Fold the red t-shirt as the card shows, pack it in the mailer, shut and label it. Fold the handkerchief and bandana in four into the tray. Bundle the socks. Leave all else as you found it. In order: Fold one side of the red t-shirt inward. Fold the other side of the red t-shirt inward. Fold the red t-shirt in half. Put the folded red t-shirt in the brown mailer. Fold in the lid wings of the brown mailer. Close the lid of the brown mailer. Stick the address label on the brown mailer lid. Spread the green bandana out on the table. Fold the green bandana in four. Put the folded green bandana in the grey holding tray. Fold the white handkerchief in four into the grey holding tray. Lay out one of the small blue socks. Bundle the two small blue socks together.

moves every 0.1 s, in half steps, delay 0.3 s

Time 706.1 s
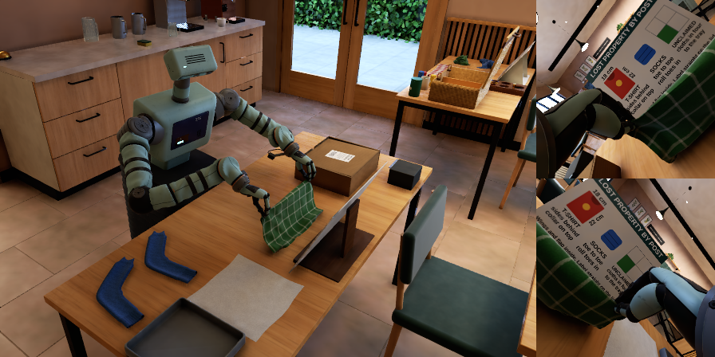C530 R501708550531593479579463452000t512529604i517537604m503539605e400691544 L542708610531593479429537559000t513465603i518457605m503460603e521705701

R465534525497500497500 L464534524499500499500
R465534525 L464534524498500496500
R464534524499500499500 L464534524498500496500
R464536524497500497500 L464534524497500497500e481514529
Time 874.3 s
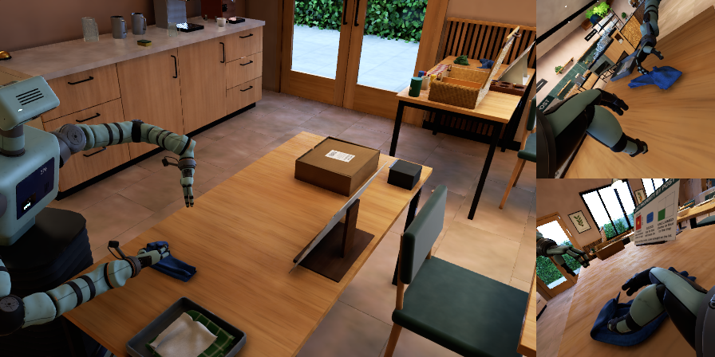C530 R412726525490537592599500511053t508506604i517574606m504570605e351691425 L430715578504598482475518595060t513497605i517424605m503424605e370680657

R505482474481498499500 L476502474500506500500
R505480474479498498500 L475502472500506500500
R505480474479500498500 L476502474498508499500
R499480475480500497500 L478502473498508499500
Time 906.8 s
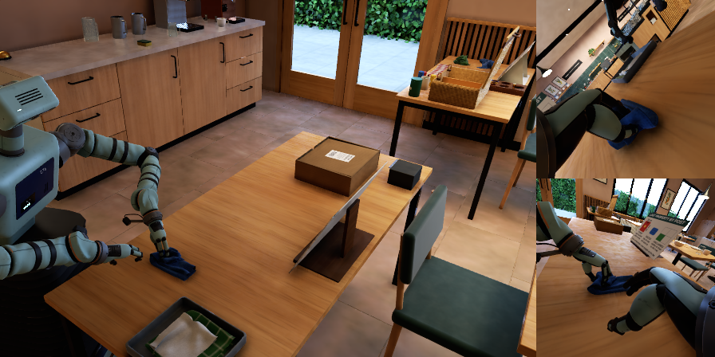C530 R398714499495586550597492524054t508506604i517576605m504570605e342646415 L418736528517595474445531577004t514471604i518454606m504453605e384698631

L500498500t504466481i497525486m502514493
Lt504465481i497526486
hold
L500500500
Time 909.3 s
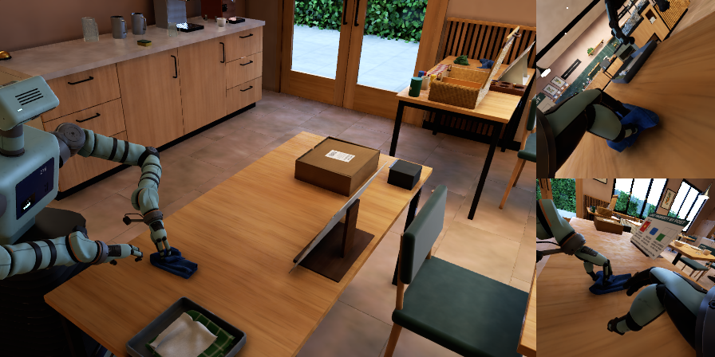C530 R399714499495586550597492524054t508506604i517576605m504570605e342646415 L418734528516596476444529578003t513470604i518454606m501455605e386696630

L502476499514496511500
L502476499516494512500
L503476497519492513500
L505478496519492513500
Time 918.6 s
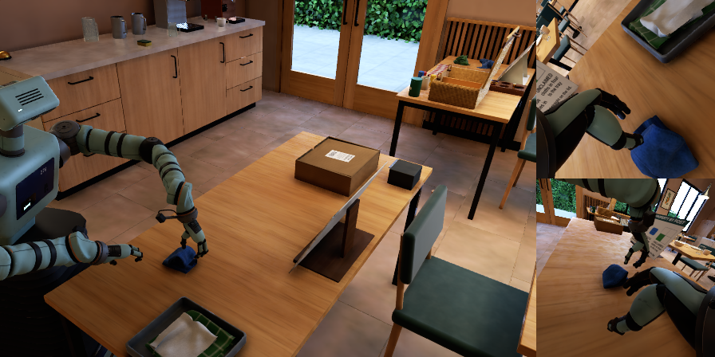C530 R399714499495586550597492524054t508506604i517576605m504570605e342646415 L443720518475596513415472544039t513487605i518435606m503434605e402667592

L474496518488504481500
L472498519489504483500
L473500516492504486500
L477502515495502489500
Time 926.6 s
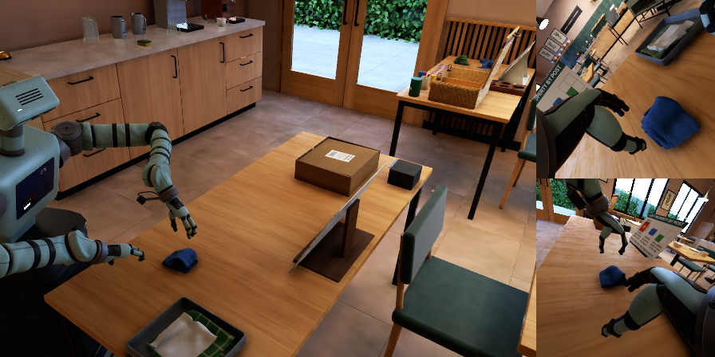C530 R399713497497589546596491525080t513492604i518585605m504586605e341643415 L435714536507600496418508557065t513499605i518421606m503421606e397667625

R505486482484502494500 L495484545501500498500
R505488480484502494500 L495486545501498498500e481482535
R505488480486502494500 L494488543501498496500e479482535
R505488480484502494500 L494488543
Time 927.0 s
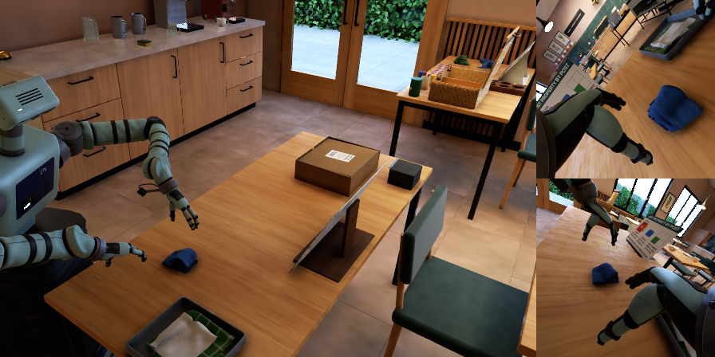C530 R401710492501593536596490525080t513489603i518588605m504589605e340639416 L434711545509600496418510557081t513510603i518411604m503410605e392664634

R505488482483500492500 L496488545501500498500
R505488482485500492500 L496488545501500498500
R505490480486502494500 L495488545501500498500
R505490480484502494500 L495488545501500496500
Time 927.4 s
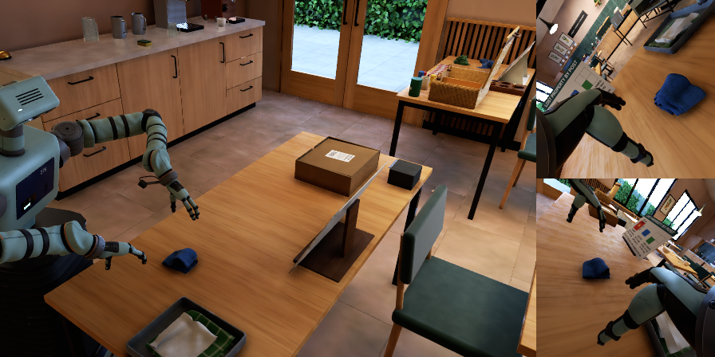C530 R402708487506597524596488525080t513489603i518588605m504589605e338637416 L433709555512599496418512556081t513510603i518411604m503410605e387661643

R505490480484502494500 L494488543
R505492480484502494500 L494490543499500498500
R505492482484502494500 L494492543501500498500
R503492482486500494500 L495490541501500496500
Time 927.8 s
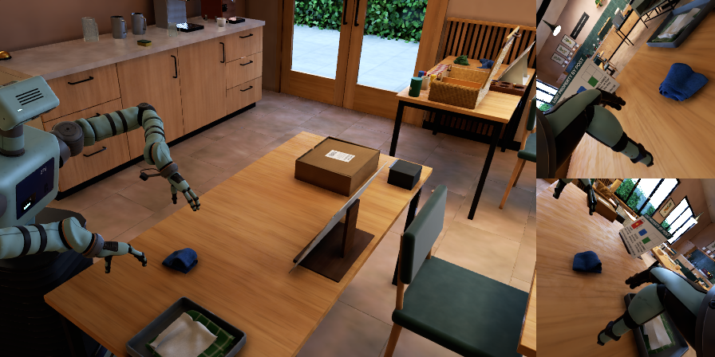C530 R404706482511599511596486526080t513489603i518588605m504589605e337635416 L432707567515599497419514557081t513511603i518411604m503410605e380657650

R504494484488500493500 L496492537
R502494487490502495500 L496494528
R502496491493502498500 L497494520
R499496496496500499500 L496496509
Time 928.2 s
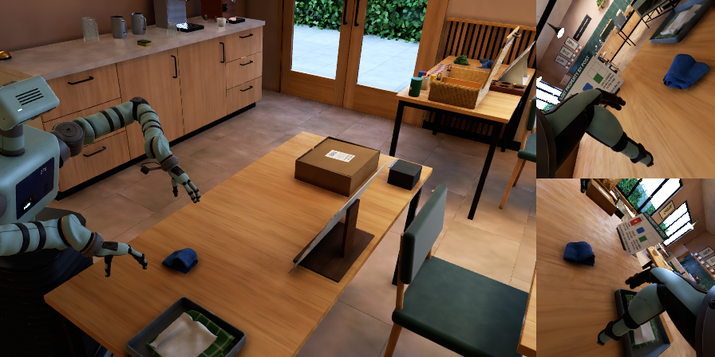C530 R406705477516599501595485527080t513489603i518588605m504589605e336635416 L432705576517598497419516557081t513511603i518411604m503410605e372654656

hold
L498498501501500498500
R498498501
L498496501500500500500
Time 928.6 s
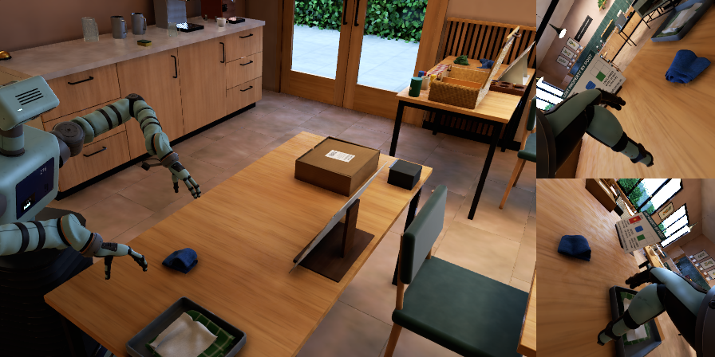C530 R406705476517599497595485527080t513489603i518588605m504589605e336634416 L431705578517599497419516557081t513511603i518411604m503410605e370653658

hold
hold
hold
hold
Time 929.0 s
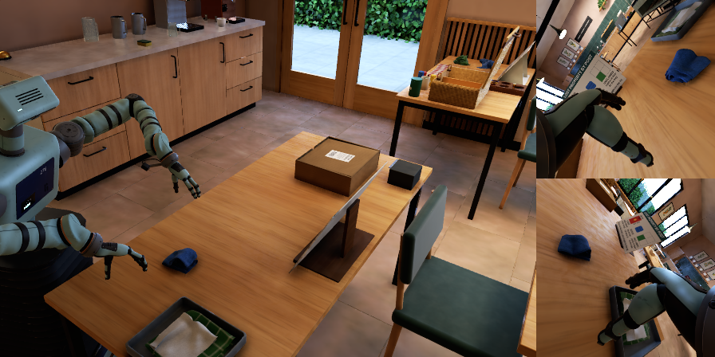C530 R406705476517599497595484527080t513489603i518588605m504589605e337634416 L431705578518598497419516557081t513511603i518411604m503410605e370653658

hold
hold
hold
hold
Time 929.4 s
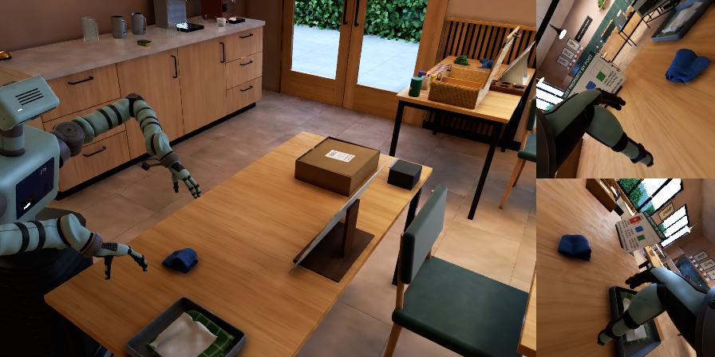C530 R406705476517599497595485527080t513489603i518588605m504589605e337634416 L431705578517598497419516557081t513511603i518411604m503410605e370653658

hold
hold
hold
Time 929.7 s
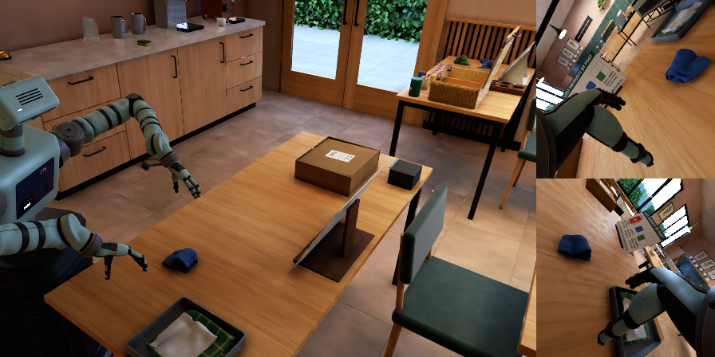C530 R406705476517599497595485527080t513489603i518588605m504589605e337634416 L431705578517598497419516557081t513511603i518411604m503410605e370653658

hold
hold
hold
hold
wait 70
done
